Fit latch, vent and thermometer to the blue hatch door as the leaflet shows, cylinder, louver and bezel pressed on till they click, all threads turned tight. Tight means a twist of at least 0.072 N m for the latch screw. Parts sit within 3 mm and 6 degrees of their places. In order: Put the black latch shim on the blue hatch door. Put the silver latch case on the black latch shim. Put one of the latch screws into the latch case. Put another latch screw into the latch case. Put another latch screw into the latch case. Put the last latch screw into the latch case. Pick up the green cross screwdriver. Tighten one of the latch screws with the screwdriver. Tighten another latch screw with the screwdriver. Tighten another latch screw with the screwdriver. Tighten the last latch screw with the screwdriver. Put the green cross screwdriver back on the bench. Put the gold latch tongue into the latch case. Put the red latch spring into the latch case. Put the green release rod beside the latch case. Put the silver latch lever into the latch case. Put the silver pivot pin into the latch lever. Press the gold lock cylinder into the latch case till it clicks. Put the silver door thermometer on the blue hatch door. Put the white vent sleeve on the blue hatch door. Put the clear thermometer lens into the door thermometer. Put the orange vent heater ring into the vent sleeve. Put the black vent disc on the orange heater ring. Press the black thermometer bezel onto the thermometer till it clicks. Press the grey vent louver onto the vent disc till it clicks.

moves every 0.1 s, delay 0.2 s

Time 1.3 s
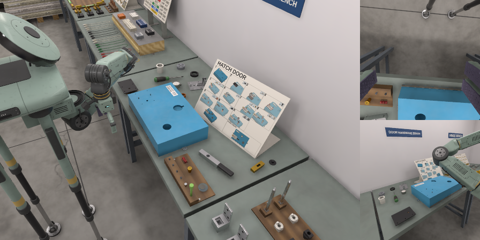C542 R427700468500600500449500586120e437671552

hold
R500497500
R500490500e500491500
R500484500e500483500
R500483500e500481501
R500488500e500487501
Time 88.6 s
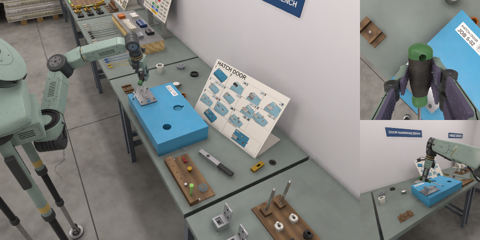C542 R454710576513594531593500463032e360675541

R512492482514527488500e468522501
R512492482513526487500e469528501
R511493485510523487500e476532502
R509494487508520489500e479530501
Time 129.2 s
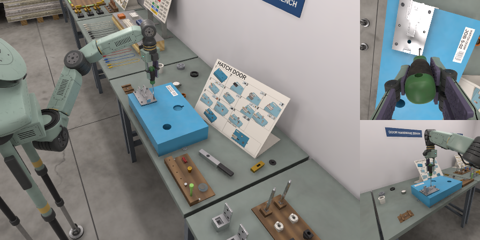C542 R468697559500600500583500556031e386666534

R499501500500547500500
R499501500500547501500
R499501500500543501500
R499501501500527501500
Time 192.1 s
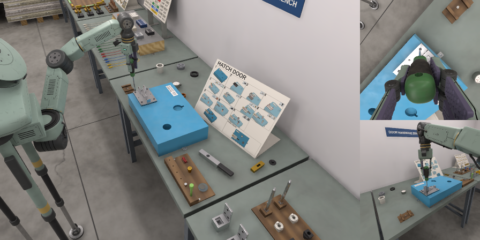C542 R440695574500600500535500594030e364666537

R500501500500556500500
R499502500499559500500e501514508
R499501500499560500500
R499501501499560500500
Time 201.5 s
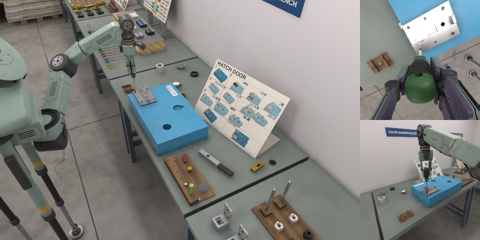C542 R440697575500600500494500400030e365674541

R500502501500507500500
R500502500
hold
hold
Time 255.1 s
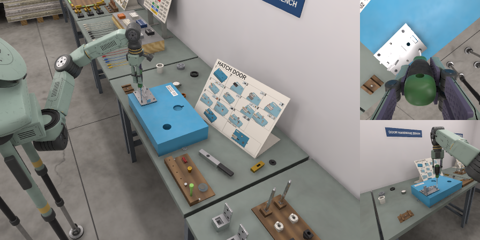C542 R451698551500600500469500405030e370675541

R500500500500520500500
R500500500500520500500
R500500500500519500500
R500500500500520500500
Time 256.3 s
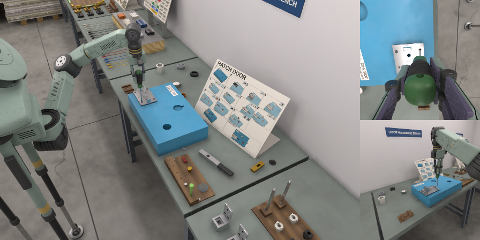C542 R451698551500600500404500471030e370675541

R500500500500520500500
R500500500500520500500
R500500500500519500500
R500500500500520500500
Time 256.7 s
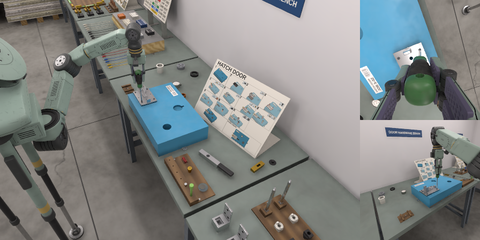C542 R451698551500600500400500501030e370674540

R500500500500520500500e501502501
R500500500500519500500e498493497
R500500500500520500500e497492496
R500500500500520500500
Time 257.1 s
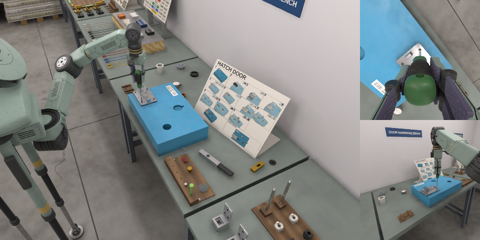C542 R451698551500600500405500531030e370674540

R500500500500520500500
R500500500500520500500
R500500500500519500500
R500500500500520500500
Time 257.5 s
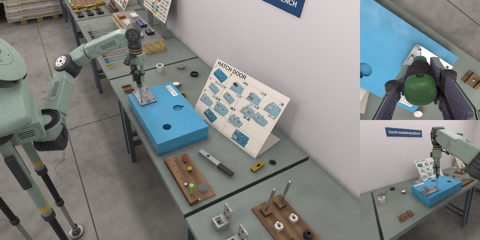C542 R451698551500600500419500559030e370674541

R500500500500518500500
R500500500500511500500
hold
hold
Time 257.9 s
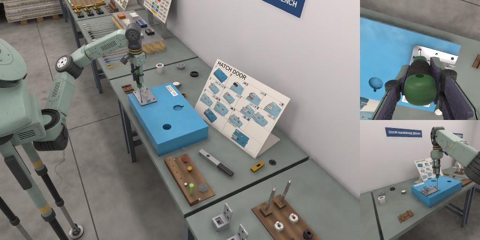C542 R451698551500600500438500579030e371676541

R500495499
R500491499500496500500
R500492500500475500500
R500497500500453500500
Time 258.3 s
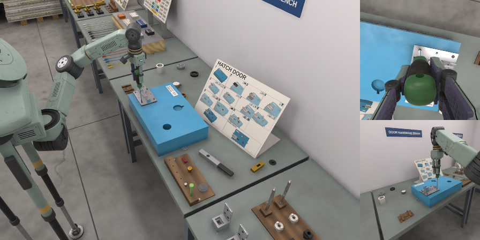C542 R451697551500600500439500579030e371676541

R500500500500444500500
R500500500500441500500e494482492
R500499500500442500500
R500499500500441500500
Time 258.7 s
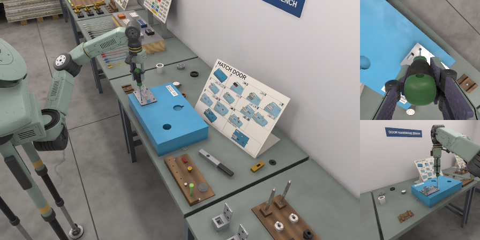C542 R451695551500600500405500532030e370671539

R500500500500441500500e497490494
R500500501500441500500e498495497
R500500500500442500500e499498499
R500499500500441500500e499499499
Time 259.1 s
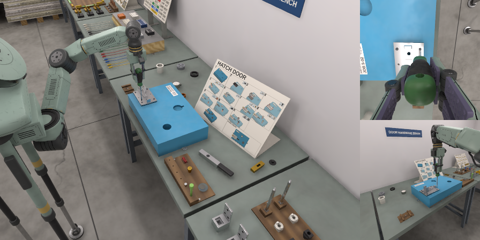C542 R452695551500600500422500437030e368664536

R500499500500441500500e500502500
R500500500500442500500e499499499
R500500500500441500500e500500500
R500499500501442500500e499498499
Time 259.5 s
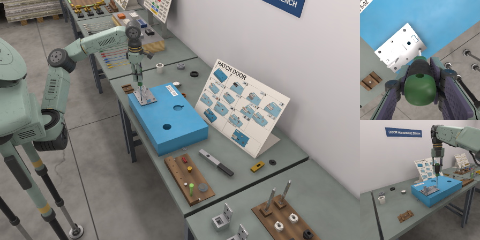C542 R452695551500600500501500400030e368664535

R500500500500441500500e500501501
R500500500500441500500e500501501
R500500500500441500500e501501501
R500499499500442500500e500498499
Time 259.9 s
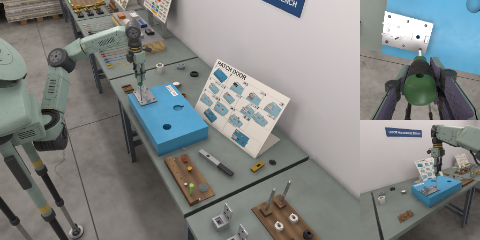C542 R451695551500600500579500438030e368664535

R500500499500443500500e500499499
R499500500500441500500e501501500
R500500500500440500500e500500500
R500499500500445500500e501503502
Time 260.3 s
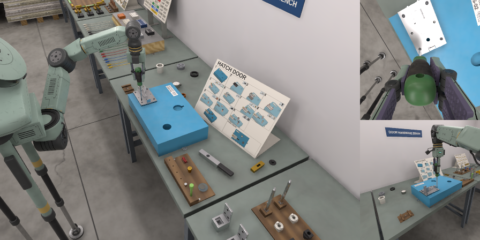C542 R451695551500600500598500522030e368664535

R500499500500467500500
R500500500500487500500e501504502
R500500500
hold
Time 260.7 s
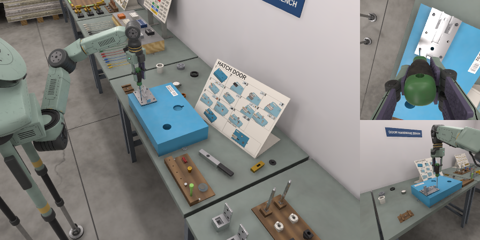C542 R451695551500600500565500576030e368665536

R500501500
R500505500
R500508500500501500500
R500506500500509500500
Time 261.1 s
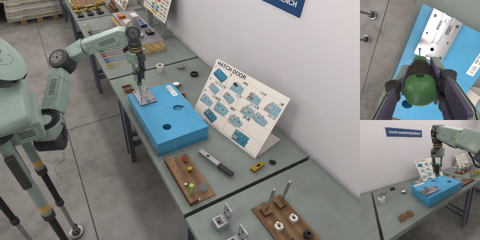C542 R452695551500600500564500576030e368666536

R500502500500517500500
R500500500500513500500
hold
hold
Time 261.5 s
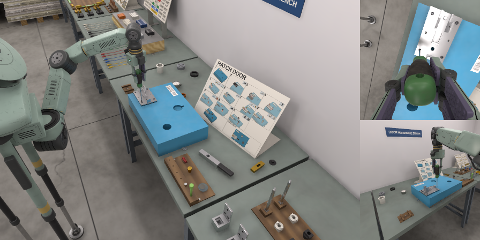C542 R451698551500600500574500568030e368667537

R500500499500508500500
R500499499500516500500
R500499499499520500500
R500500500499520500500
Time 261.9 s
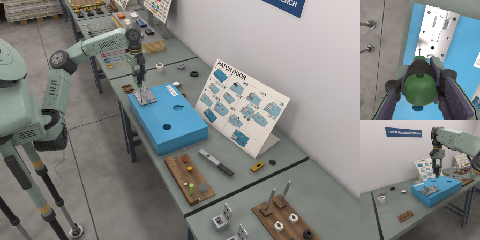C542 R451698551500600500582500558030e368668538

R500500500499520500500
R500500500500520500500
R500500499500520500500
R500500500499519500500
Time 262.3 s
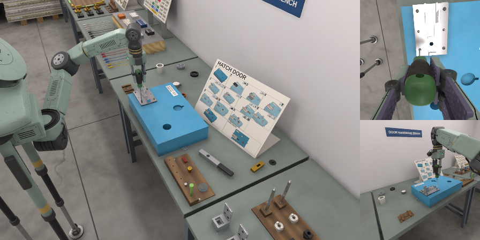C542 R452697551500600500595500530030e369671539

R500500500499519500500
R500500500500520500500
R499500499500520500500
R500500500500520500500
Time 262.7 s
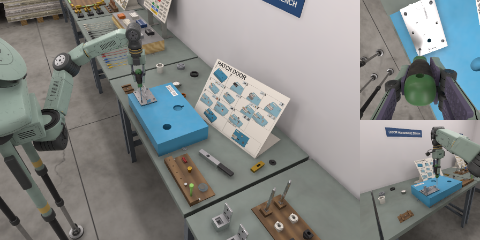C542 R452697551500600500600500500030e369673540

R500500500499520500500
R500500500499520500500e499496498
R500500500500520500500
R500500500500519500500
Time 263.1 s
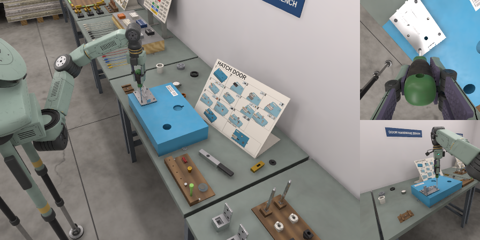C542 R451698551500600500595500469030e369673540

R500500500500520500500
R500500500500520500500
R500500500500519500500
R500500500500519500500e498497499
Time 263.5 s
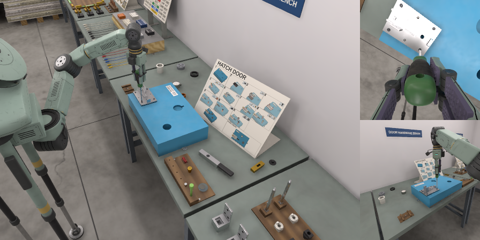C542 R451698551500600500581500442030e370674541

R500500500500519500500e496490496
R499500500500520500500
R500500500500520500500
R500500500499519500500
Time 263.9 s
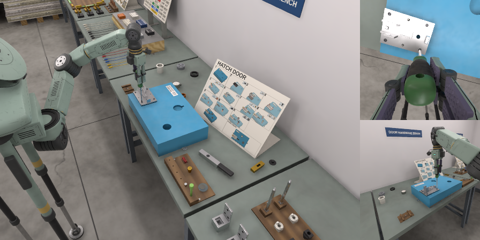C542 R451698551500600500560500420030e369673540

R500500500500520500500
R500499500500520500500
R500499500500520500500e499495498
R500500500500520500500e497492497
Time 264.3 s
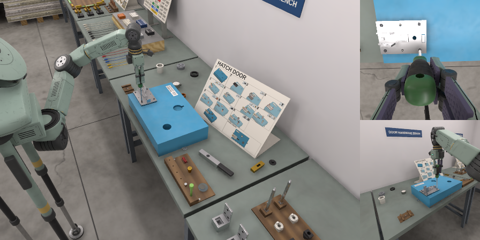C542 R451698551500600500534500406030e370675541

R500500500500519500500
R500500500500519500500
R500500500499520500500
R500500500500520500500
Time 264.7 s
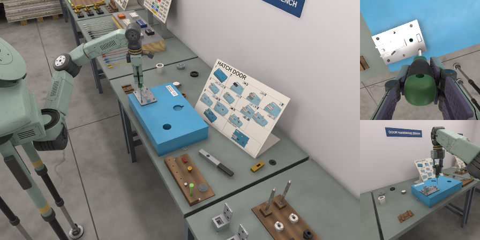C542 R451698551500600500504500400030e370674541

R500500500500520500500e501500500
R500500500500520500500e498493497
R500500500499520500500
R500500500500520500500
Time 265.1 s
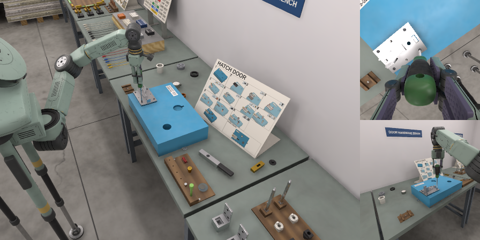C542 R451698551500600500473500404030e370674540

R501500500500520500500
R500500500500520500500
R500500500500519500500e499499499
R500500500499519500500e496491496
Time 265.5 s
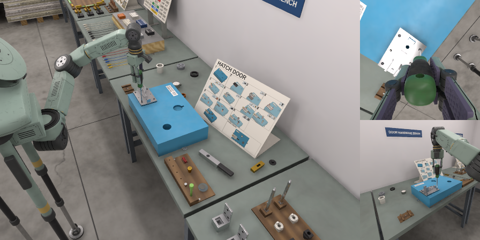C542 R451698551500600500448500415030e370675541

R500500500499520500500
R500500500500520500500
R501500500500520500500
R500500500500519500500
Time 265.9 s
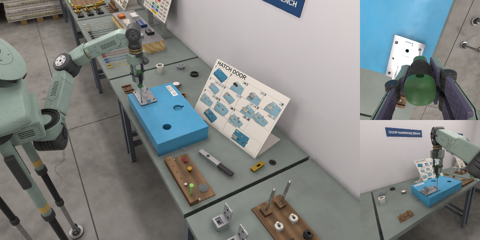C542 R451698551500600500422500437030e370674540

R500500500500520500500
R500500500500520500500e498497498
R500500500500520500500e496491496
R500499500500519499500
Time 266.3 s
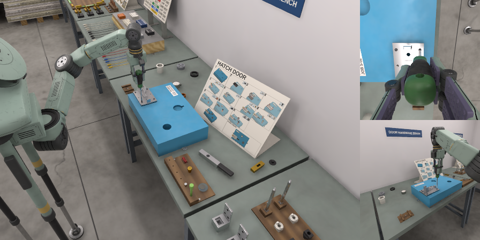C542 R452698551500600500407500463030e370674541

R500499500500519500500
R501500500500520500500
R500500499500520500500
R500500499500520500500e500501500
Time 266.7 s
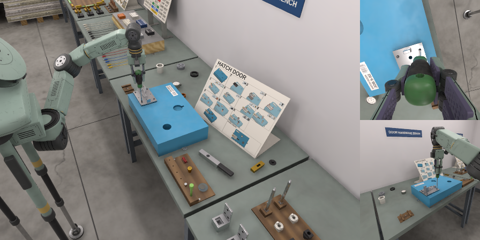C542 R451698551500600500400500493030e370674541

R500500500500520500500e497494497
R500500500499520500500e497494497
R500500500499520500500
R500500500500520500500
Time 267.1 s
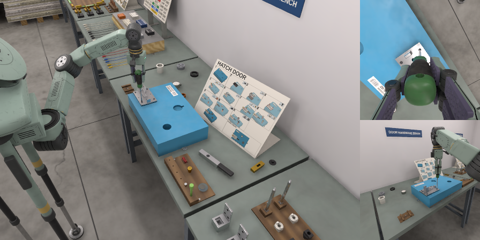C542 R452698551500600500403500523030e370673540

R500500500500520500500
R500500500500519500500
R500500500500520500500e499500500
R500500500500520500500e496491496
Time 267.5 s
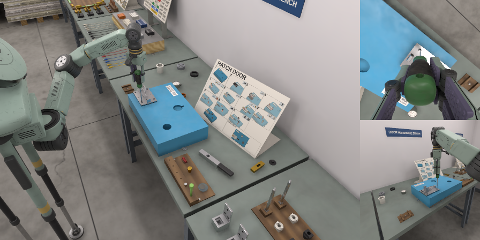C542 R452698551500600500414500552030e370675541

R500500500500519500500
R500500500500518500500
R500500500500512500500
hold
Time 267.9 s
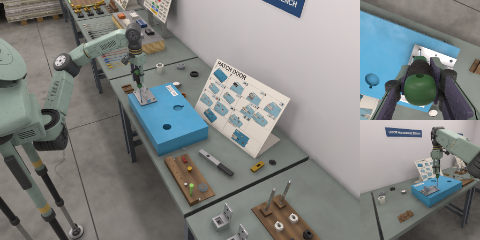C542 R451698551500600500433500575030e370674540

hold
R500496500
R500492500499496500500
R500493500500475500500
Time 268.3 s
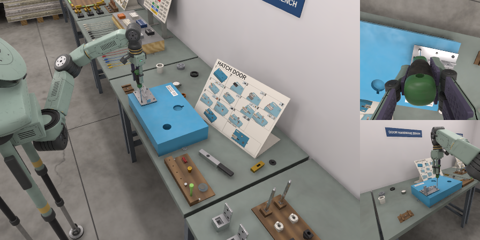C542 R451698551500600500439500579030e370674540

R500497500500453500500
R500499500500443500500e494484492
R500499500500441500500
R500499500500442500500
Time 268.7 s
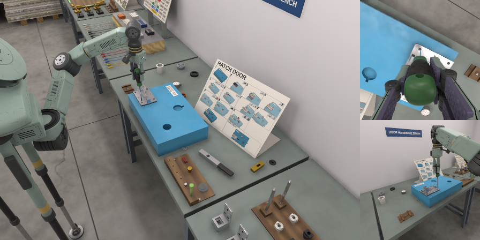C542 R452695551500600500409500542030e369668538

R500500500500441500500e497492495
R500500500500440500500
R500500500500441500500e498499499
R500499500500441500500e499502501
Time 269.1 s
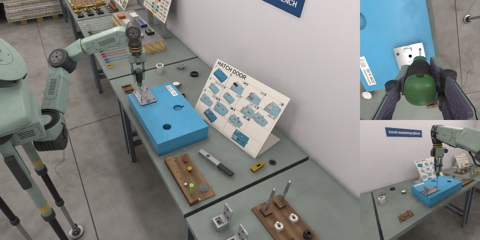C542 R452695551500600500406500465030e368665536

R500500500500442500500e500503502
R500499500500441500500e500502501
R500500500500441500500e500500500
R500500500500441500500e500498499
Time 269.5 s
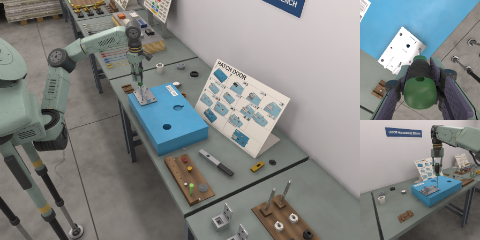C542 R451695551500600500478500402030e368664536

R500500500500440500500e499498499
R500499500500441500500e500502501
R500499500500441500500e500500500
R500500500500441500500e501501501
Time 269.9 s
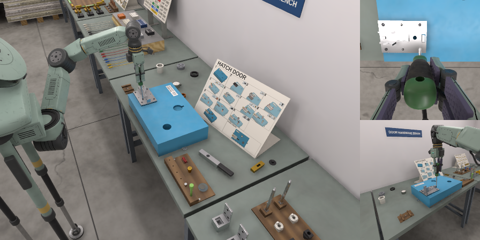C542 R451695551500600500563500422030e368664536

R499500500500441500500
R500500500500440500500e500500500
R500499500500442500500e501502501
R500500500499441500500e501502501
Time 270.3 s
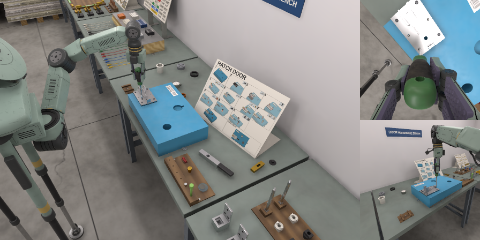C542 R451695551500600500600500501030e367664535

R500500500499445500500
R500500499500465500500
hold
R500499500500498500500
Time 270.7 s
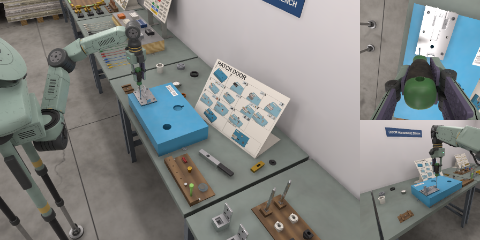C542 R452695551500600500567500574030e367662534

hold
hold
R503500497e504505503
R506500495e508507504
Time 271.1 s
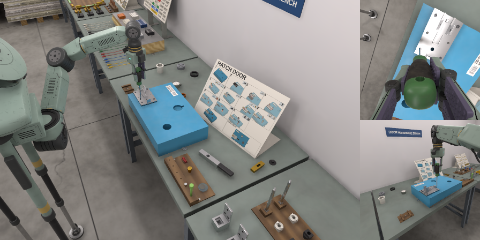C542 R451695551500600500564500577030e367662534

R505501497e507507504
R502502499e504507505
R500504500e501506504
R500507500500502500500e499505503
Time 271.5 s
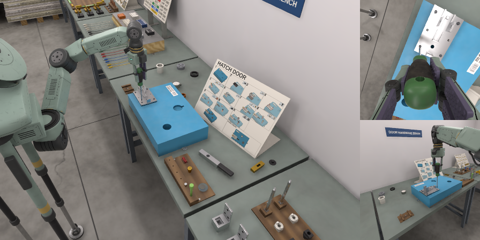C542 R453695550500600500564500577030e369665536

R499505500500510500500e499505503
R499502499500516500500e500505503
R499500499500512500500
hold
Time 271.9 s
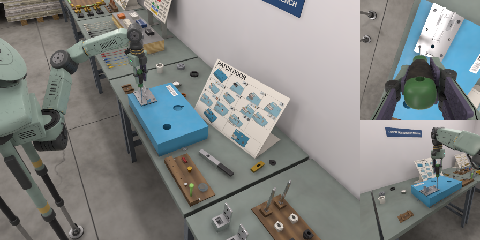C542 R453698550500600500571500570030e369668537

hold
R499500499501508500500
R499500499501517500500
R499500499500520501500
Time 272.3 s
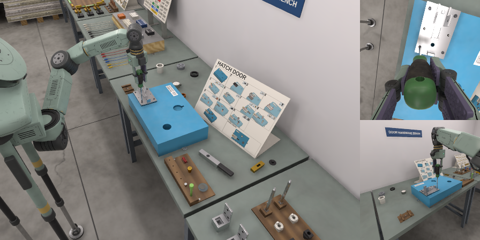C542 R453698549500600500577500564030e369668538

R499500500500520501500
R499499500500520500500
R498499499500520500500
R498500499500519500500
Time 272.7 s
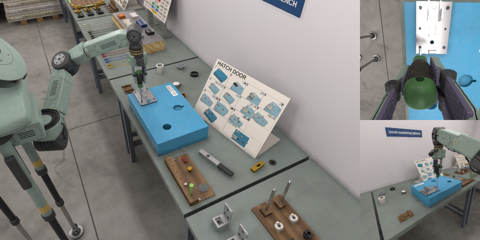C542 R452698549500600501593500537030e369670539

R499500499500519500500
R499500500500519500500
R498500500500520500500
R498500500500520500500
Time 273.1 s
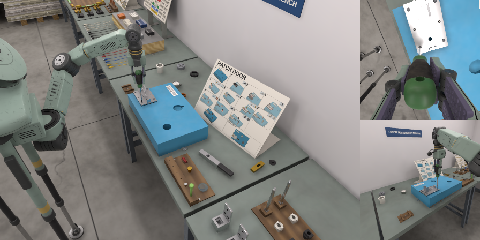C542 R452698549500600500600500508030e369672540

R498500500500520500500
R499499500500520500500e498498499
R499499500500520501500e497494497
R498499501500520500500
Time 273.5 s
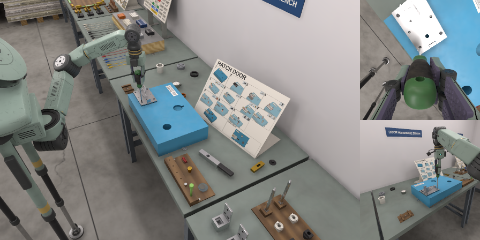C542 R451698549500600500598500481030e369674541

R498500501500519500500
R499500501500520500500
R499500501500520500500
R499500501500520500500e497495498
